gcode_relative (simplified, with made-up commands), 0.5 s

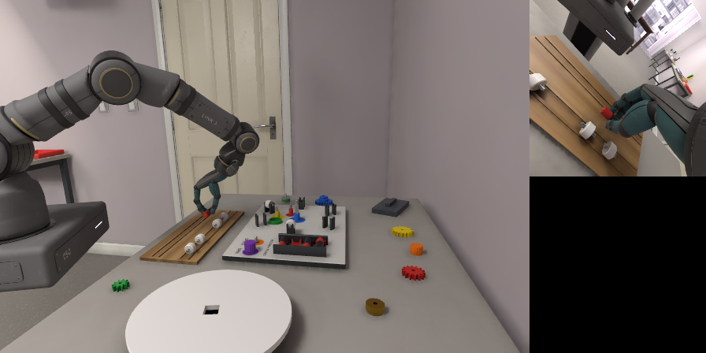R 431 180 48, 0 0 -100, -95 32 0, 9, tips 13 29 104, 20 50 105, 5 50 105. Base. Camera 502 -658 319, 10 97 -22, 99 -11 -5

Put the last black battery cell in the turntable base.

G91 G1 X42.3 Y-44.1 Z16.7 A-0.1 B-0.2 C-39.7 S0.0
